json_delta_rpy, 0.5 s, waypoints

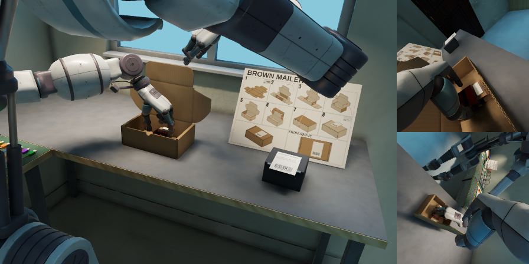R 667 -75 328, 35 51 -78, -92 35 -19, 26, tips 22 26 153, 22 91 155, 9 55 93. L 612 26 57, 15 0 -99, 8 100 1, 45, tips 21 -13 153, 21 -102 155, 9 -55 92. Base. Camera -349 -413 575, 86 26 -44, 31 -95 5

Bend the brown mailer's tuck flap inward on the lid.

{"right": {"position": {"x": -0.1, "y": -0.1, "z": 0.5}, "grip": 0.23, "thumb": {"thumb_x": -0.1, "thumb_y": -0.6, "thumb_z": 0.4}, "index": {"index_x": -0.4, "index_y": -0.7, "index_z": 0.1}, "middle": {"middle_x": 0.0, "middle_y": 0.0, "middle_z": 0.3}}, "left": {"position": {"x": 8.7, "y": 26.8, "z": 101.2}, "rotation": {"roll": -2.3, "pitch": -3.9, "yaw": -8.4}, "thumb": {"thumb_x": -0.1, "thumb_y": -0.1, "thumb_z": 0.0}, "index": {"index_x": 0.0, "index_y": 0.2, "index_z": 0.0}, "middle": {"middle_x": 0.0, "middle_y": 0.0, "middle_z": 0.1}}}
